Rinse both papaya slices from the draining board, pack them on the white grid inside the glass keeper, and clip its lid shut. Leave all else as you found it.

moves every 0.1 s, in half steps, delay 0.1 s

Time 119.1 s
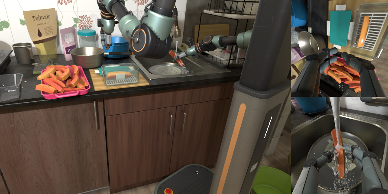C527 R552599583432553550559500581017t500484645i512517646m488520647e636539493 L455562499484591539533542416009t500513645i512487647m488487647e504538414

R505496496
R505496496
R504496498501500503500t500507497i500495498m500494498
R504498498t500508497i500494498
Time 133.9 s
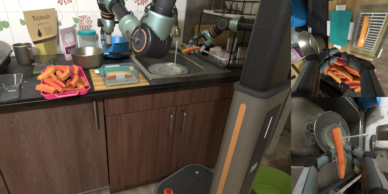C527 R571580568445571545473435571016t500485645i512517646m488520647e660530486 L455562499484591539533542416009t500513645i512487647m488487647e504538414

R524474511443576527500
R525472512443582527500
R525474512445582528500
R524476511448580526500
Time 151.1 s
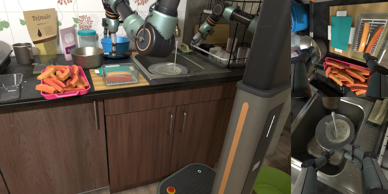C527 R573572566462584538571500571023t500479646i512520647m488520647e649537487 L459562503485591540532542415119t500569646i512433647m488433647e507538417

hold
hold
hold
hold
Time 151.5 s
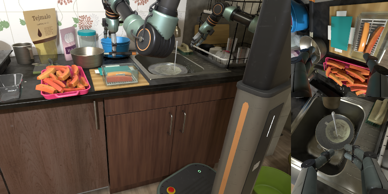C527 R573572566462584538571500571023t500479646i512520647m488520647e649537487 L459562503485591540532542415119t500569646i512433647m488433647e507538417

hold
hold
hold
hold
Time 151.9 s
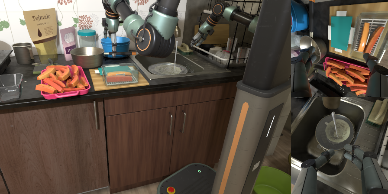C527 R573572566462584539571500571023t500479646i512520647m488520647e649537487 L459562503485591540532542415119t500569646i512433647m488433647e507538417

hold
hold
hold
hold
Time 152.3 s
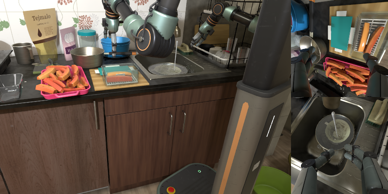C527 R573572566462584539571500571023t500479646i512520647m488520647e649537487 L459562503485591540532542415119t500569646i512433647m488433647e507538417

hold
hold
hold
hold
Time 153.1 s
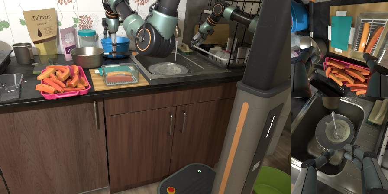C527 R573572566462584539571500571023t500479646i512520647m488520647e649537487 L459562503485591540532542415119t500569646i512433647m488433647e507538417

hold
hold
hold
hold
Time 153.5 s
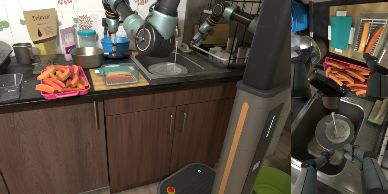C527 R573572566462584539571500571023t500479646i512520647m488520647e649537487 L459562503485591540532542415119t500569646i512433647m488433647e507538417

hold
hold
hold
hold
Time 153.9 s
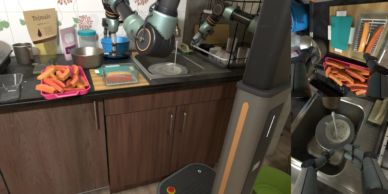C527 R573572566462584539571500571023t500479646i512520647m488520647e649537487 L459562503485591540532542415119t500569646i512433647m488433647e507538417

hold
hold
hold
hold
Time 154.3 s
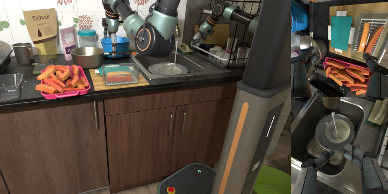C527 R573572566462584539571500571023t500479646i512520647m488520647e649537487 L459562503485591540532542415119t500569646i512433647m488433647e507538417

hold
hold
hold
hold
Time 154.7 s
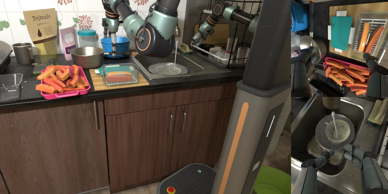C527 R573572566462584539571500571023t500479646i512520647m488520647e649537487 L459562503485591540532542415119t500569646i512433647m488433647e507538417

hold
hold
hold
hold
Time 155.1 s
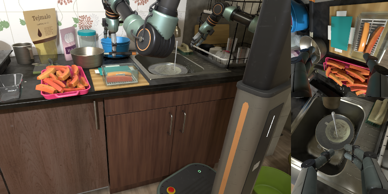C527 R573572566462584539571500571023t500479646i512520647m488520647e649537487 L459562503485591540532542415119t500569646i512433647m488433647e507538417

hold
hold
hold
hold
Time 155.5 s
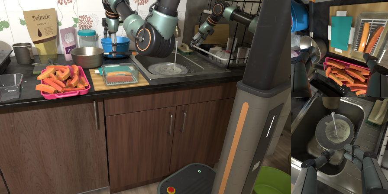C527 R573572566462584539571500571023t500479646i512520647m488520647e649537487 L459562503485591540532542415119t500569646i512433647m488433647e507538417

hold
hold
hold
hold
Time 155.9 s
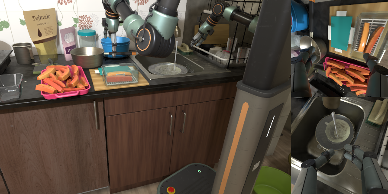C527 R573572566462584539571500571023t500479646i512520647m488520647e649537487 L459562503485591540532542415119t500569646i512433647m488433647e507538417

hold
hold
hold
hold
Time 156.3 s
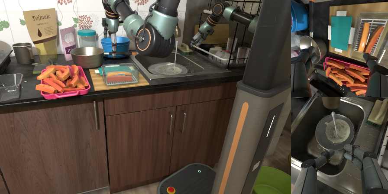C527 R573572566462584539571500571023t500479646i512520647m488520647e649537487 L459562503485591540532542415119t500569646i512433647m488433647e507538417

hold
hold
hold
hold
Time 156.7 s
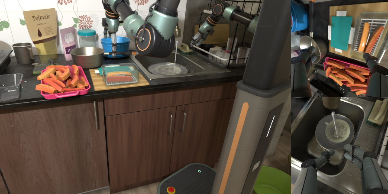C527 R573572566462584539571500571023t500479646i512520647m488520647e649537487 L459562503485591540532542415119t500569646i512433647m488433647e507538417

hold
hold
hold
hold
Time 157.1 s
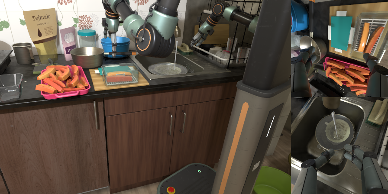C527 R573572566462584539571500571023t500479646i512520647m488520647e649537487 L459562503485591540532542415119t500569646i512433647m488433647e507538417

hold
hold
hold
hold
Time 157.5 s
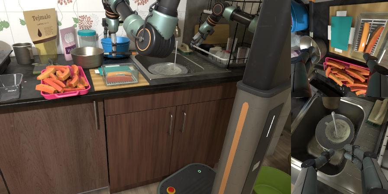C527 R573572566462584539571500571023t500479646i512520647m488520647e649537487 L459562503485591540532542415119t500569646i512433647m488433647e507538417

hold
hold
hold
hold
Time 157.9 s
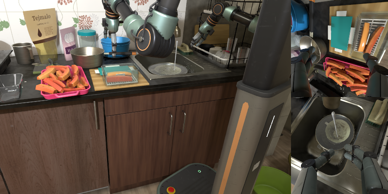C527 R573572566462584539571500571023t500479646i512520647m488520647e649537487 L459562503485591540532542415119t500569646i512433647m488433647e507538417

hold
hold
hold
hold
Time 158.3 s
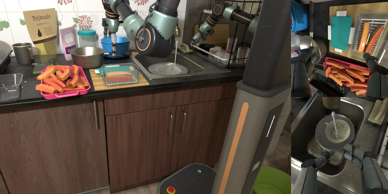C527 R573572566462584539571500571023t500479646i512520647m488520647e649537487 L459562503485591540532542415119t500569646i512433647m488433647e507538417

hold
hold
hold
hold
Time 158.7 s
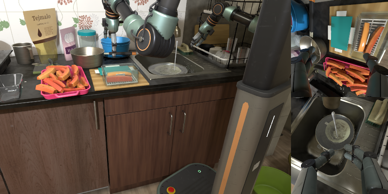C527 R573572566462584539571500571023t500479646i512520647m488520647e649537487 L459562503485591540532542415119t500569646i512433647m488433647e507538417

hold
hold
hold
hold
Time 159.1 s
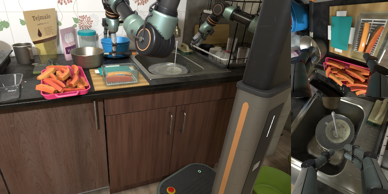C527 R573572566462584539571500571023t500479646i512520647m488520647e649537487 L459562503485591540532542415119t500569646i512433647m488433647e507538417

hold
hold
hold
hold
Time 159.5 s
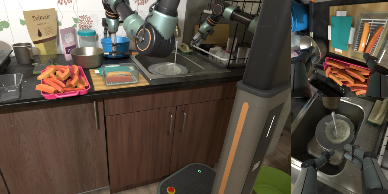C527 R573572566462584539571500571023t500479646i512520647m488520647e649537487 L459562503485591540532542415119t500569646i512433647m488433647e507538417

hold
hold
hold
hold
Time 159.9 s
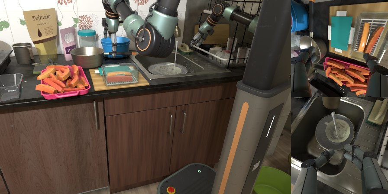C527 R573572566462584539571500571023t500479646i512520647m488520647e649537487 L459562503485591540532542415119t500569646i512433647m488433647e507538417

hold
hold
hold
hold
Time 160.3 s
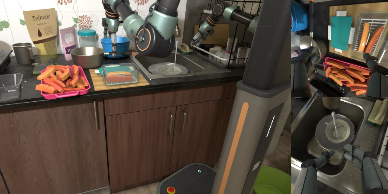C527 R573572566462584539571500571023t500479646i512520647m488520647e649537487 L459562503485591540532542415119t500569646i512433647m488433647e507538417

hold
hold
hold
hold
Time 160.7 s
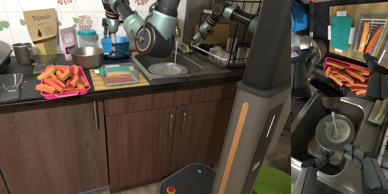C527 R573572566462584539571500571023t500479646i512520647m488520647e649537487 L459562503485591540532542415119t500569646i512433647m488433647e507538417

R501506519507510504500t500504500i500496500m500496500
R503514540516522509500t500506500i500494500m500494500
R504520564525532514500m500494500
R500522578529536518500t500506500i500494500m500494500
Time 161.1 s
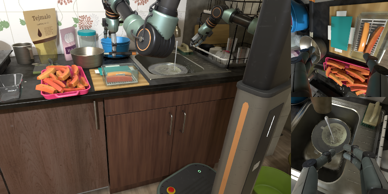C527 R573574572463580548577498563016t500483646i512516647m488516647e648537486 L459562503485591540532542415119t500569646i512433647m488433647e507538417

R492518594531534522500t500506500i500494500m500494500
R483512602531528522500t500506500i500494500m500494500
R472502605529518518500t500506499i500494499m500494499
R464496606525510514500t500506499i500494499m500494499
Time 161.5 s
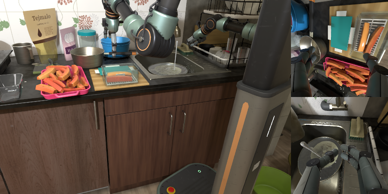C527 R571577593466562571590499544002t500490646i512510647m488510647e642539488 L459562503485591540532542415119t500569646i512433647m488433647e507538417

R459488603519504511500t500503499i500497499m500497499
R456484601518500510500t500505498i500495498m500495498
R454482600516498509500t500507496i500494497m500494497
R454482600517498507500t500507497i500494498
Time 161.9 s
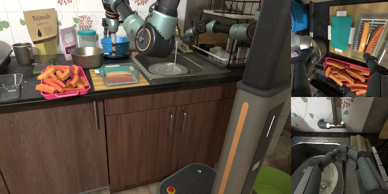C527 R561575614463549579591500543000t500495645i512505646m488505646e632540502 L459562503485591540532542415119t500569646i512433647m488433647e507538417

R455480603517500507500t500504499i500497499m500497499
R454482600515500506500t500500501i500500501m500499500
R459486591512498507500
R463490587509498505500t500501500i500499500 L500500500498500499500
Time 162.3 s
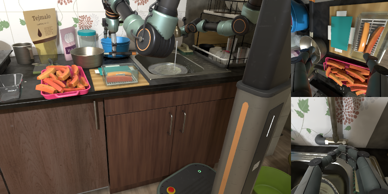C527 R552572635460538583590500543000t500495645i512505646m488505646e619536519 L459562503485591540532542415119t500569646i512433647m488433647e507538417

R473498574t500502499 L490510510492500498500
R481506556i500498499 L479522525484502496500
R495522525 L465536542474502490500
R504532497495500497500m500499500 L457546556466502488500
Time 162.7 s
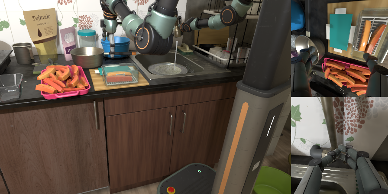C527 R546572649459535584590500544000t500495645i512505646m488504646e608528533 L456565506487594532533535412119t500569646i512433647m488433647e506538423

R508536482489500494500 L458544555464502487500
R510538478485500494500 L464540549467504489500
R509538480482500492500 L466534541473504492500
R506540485480500491500 L475528532479502493500
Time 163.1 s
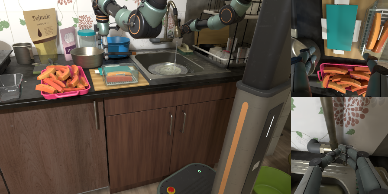C527 R547578647460542582590500544000t500495645i512504646m488504646e608527534 L448575516497600509533509406119t500569646i512433647m488433647e499530447

R504542489480500491500 L484518521486500497500
R505542491482500492500 L495508509494500499500
R505536491485500494500
hold
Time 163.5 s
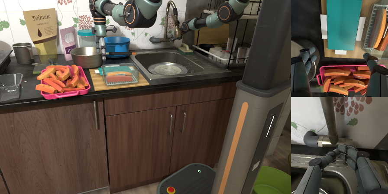C527 R546582647463552577590500544000t500495645i512504646m488502645e606525537 L445579520500600500532500405119t500569646i512433647m488433647e495523458

R509524487
R510510485
R511496483 L501498503
R513482484
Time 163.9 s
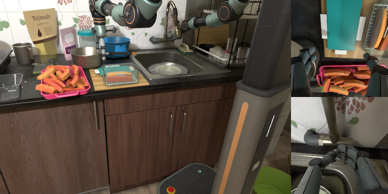C527 R546582646463555575590500544000t500495645i512504646m488502645e605525537 L444579520500600500532500405119t500569646i512433647m488433647e495523458

R511476488
hold
R500492496
hold
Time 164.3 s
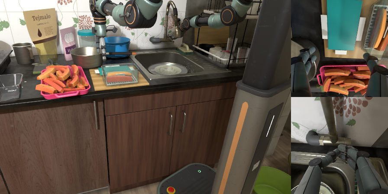C527 R548579644463556575590500544000t500495645i512504646m488503646e609528534 L445578520500600500532500405119t500569646i512433647m488433647e495523457

hold
hold
hold
hold
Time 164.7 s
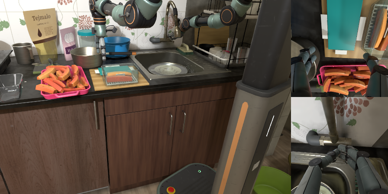C527 R548580644463556575590500544000t500495645i512504646m488503646e609527534 L445579520500600500532500405119t500569646i512433647m488433647e495523457

hold
hold
hold
hold
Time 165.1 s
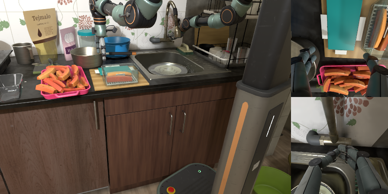C527 R548580644463556574590500544000t500495645i512504646m488503646e609527534 L445579520500600500532500405119t500569646i512433647m488433647e495523457

hold
hold
hold
hold
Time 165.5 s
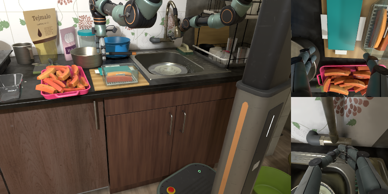C527 R548580644463556575590500544000t500495645i512504646m488503646e609527534 L445579520500600500532500405119t500569646i512433647m488433647e495523457

hold
hold
hold
hold
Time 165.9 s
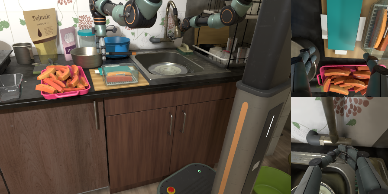C527 R548580644463556575590500544000t500495645i512504646m488503646e609527534 L445579520500600500532500405119t500569646i512433647m488433647e495523457

hold
hold
hold
hold
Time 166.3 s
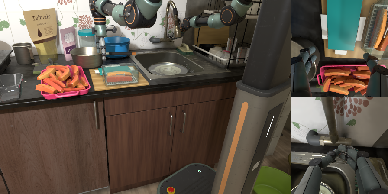C527 R548580644463556575590500544000t500495645i512504646m488503646e609527534 L445579520500600500532500405119t500569646i512433647m488433647e495523457

hold
hold
hold
hold
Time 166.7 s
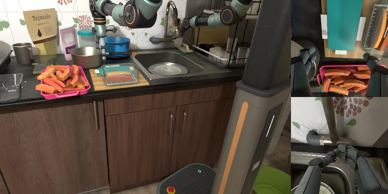C527 R548580644463556575590500544000t500495645i512504646m488503646e609527534 L445579520500600500532500405119t500569646i512433647m488433647e495523457

hold
hold
hold
hold
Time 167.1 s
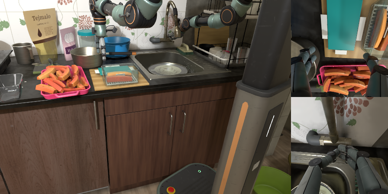C527 R548580644463556575590500544000t500495645i512504646m488503646e609527534 L445579520500600500532500405119t500569646i512433647m488433647e495523457

hold
hold
hold
hold
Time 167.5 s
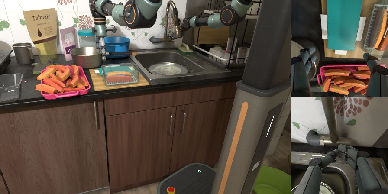C527 R548580644463556575590500544000t500495645i512504646m488503646e609527534 L445579520500600500532500405119t500569646i512433647m488433647e495523457

hold
hold
R508494477 L502526496
R516492454 L502556496
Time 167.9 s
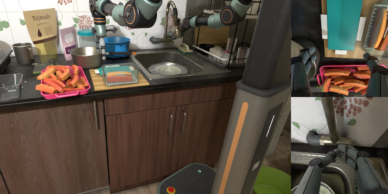C527 R548579644463556575590500544000t500495645i512504646m488503646e609527534 L445579520500600500532500405119t500569646i512433647m488433647e495523457

R525492429 L504578493
R529488418 L502578492
R531488410 L504568489
R528488415 L504550489
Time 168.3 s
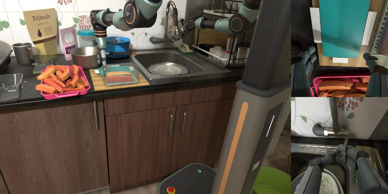C527 R553578630463556574590500544000t500495645i512504646m488503646e617535522 L445595519500600500532500405119t500569646i512433647m488433647e495523458

R522492430 L503526490
R516494450 L501508494
R509496475
R505498491
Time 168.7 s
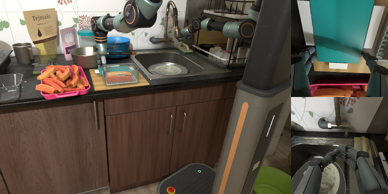C527 R557576617463556575590500544000t500495645i512504646m488503646e625539509 L445600518500600500532500405119t500569646i512433647m488433647e495523458

hold
hold
L503498499500502500500t500496500i500504500m500504500
Lt500494500i500505500m500505500
